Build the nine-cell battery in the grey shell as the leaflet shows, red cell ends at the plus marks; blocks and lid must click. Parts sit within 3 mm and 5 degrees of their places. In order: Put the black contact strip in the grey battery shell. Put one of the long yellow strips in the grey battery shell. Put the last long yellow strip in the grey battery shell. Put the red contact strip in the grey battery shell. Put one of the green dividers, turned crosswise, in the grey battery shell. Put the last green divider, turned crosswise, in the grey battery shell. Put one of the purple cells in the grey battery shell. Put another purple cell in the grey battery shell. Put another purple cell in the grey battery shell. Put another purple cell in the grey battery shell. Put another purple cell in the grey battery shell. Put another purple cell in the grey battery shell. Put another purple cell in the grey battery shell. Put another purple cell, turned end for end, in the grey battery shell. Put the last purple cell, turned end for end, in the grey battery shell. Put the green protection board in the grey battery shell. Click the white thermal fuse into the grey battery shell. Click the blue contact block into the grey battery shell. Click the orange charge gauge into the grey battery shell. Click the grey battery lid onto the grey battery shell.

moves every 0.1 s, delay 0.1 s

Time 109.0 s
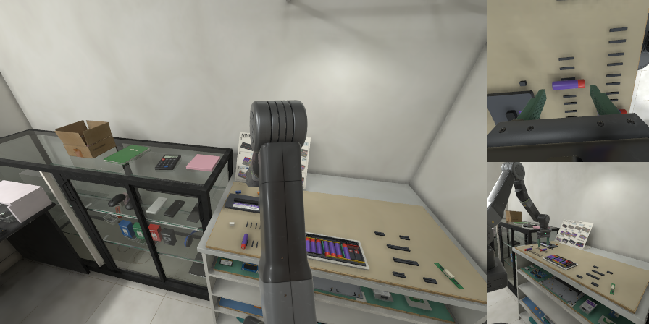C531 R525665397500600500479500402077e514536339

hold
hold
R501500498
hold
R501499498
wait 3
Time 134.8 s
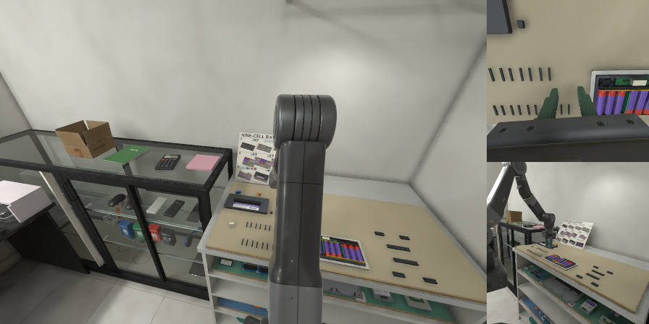C531 R539662389500600500599500487033e519532334

R435500513501495501500
R435499513500496500500
R436500514500496500500
R441501513500496501500
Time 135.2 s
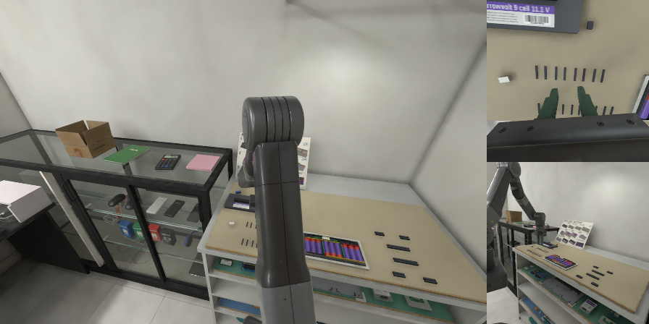C531 R514662395501600500600499493033e508533335

R448501511500497501500
R457503509500498501500
R467506507501498501500
R478508504
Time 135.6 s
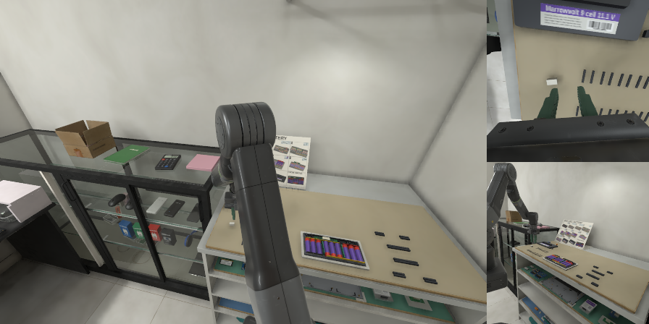C531 R489664401501600500600499498033e495538338

R489508501
R497506500
R500502500
hold
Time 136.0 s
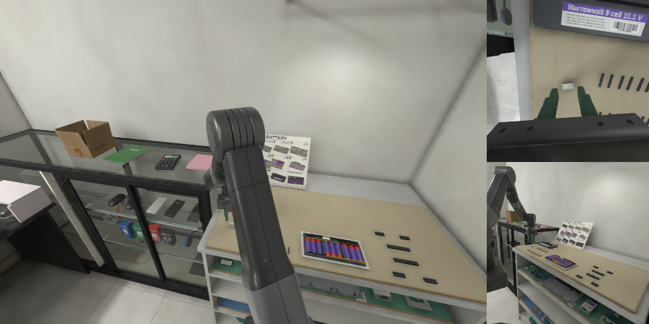C531 R485667402500600501600500499033e493540339

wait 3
R501499499
R502499499
hold
hold
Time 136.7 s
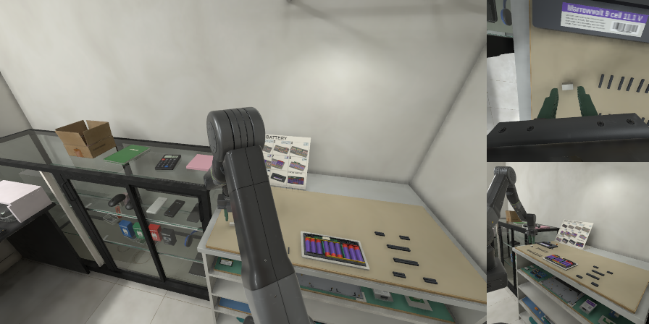C531 R485667402500600501600500499033e493540339

hold
R500505498
R500510497
R501511498
R501510499
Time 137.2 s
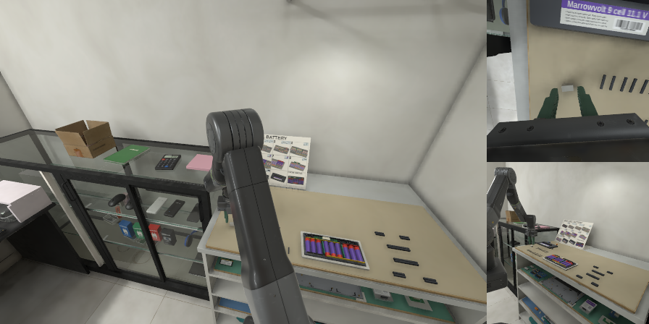C531 R485671401500600501600500499033e493541341

R501508499
R500505499
hold
hold
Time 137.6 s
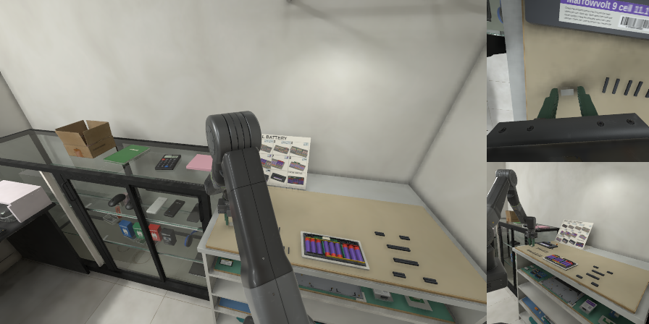C531 R485673401500600501600500499033e492543343

R501499499500500500477
hold
hold
hold
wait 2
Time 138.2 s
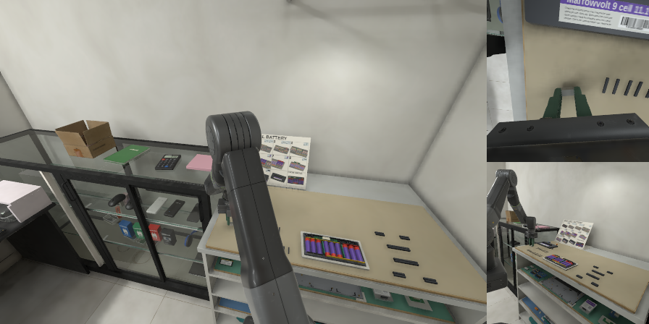C531 R485673401500600500600500499021e492543343

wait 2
R502491498
R506482497500501500500
R522476494500502500500
R539475491500503500500
R554482488500504500500
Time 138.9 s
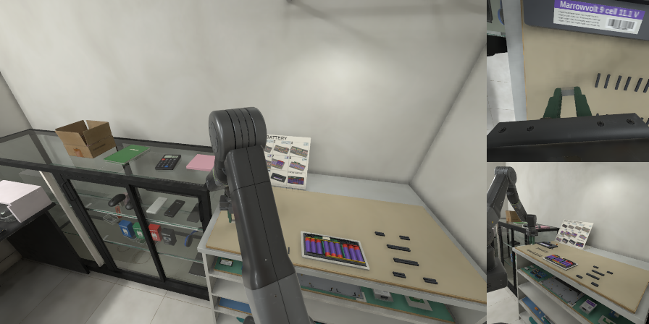C531 R492666400500600501600500497021e499537337

R561492486500504500500
R564498485500504500500
R564499485499505499500
R564499485500505499500
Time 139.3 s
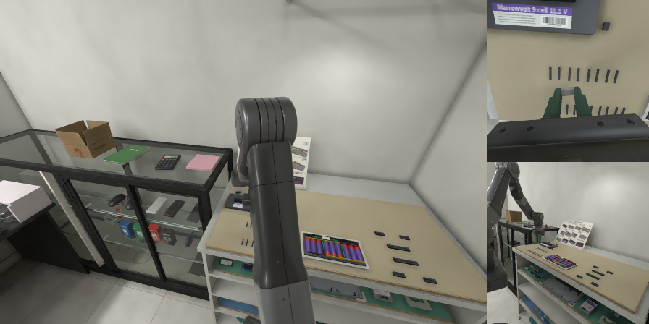C531 R518662394499600500600501490021e512533334

R564500485500505499500
R564500486500505499500
R562500486500505499500
R555500487500504500500
